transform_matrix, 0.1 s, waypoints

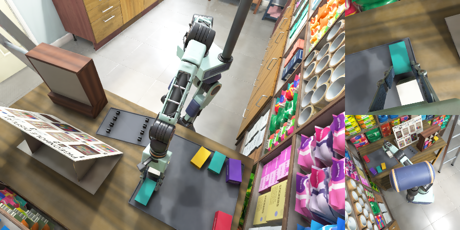R 600 497 885, 31 21 -92, 55 -83 -1, 52. Base. Camera 669 684 1656, -35 -46 -82, -85 52 7
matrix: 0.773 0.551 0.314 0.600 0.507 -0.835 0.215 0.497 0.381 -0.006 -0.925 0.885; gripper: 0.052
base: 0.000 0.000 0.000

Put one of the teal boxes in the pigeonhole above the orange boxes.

matrix: 0.767 0.555 0.323 0.600 0.510 -0.832 0.218 0.495 0.390 -0.002 -0.921 0.913; gripper: 0.050
